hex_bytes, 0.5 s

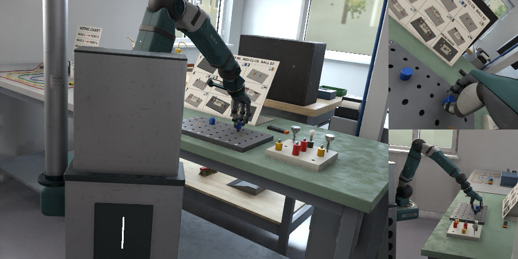R 200 368 1420, 0 100 2, 69 -1 73, 14, tips 15 33 125, 22 62 126, 4 62 125. Base. Camera 1272, 2 28 96, 100 -9 0

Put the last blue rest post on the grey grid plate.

802800851800800800FFF800800800800800800800800800800800800
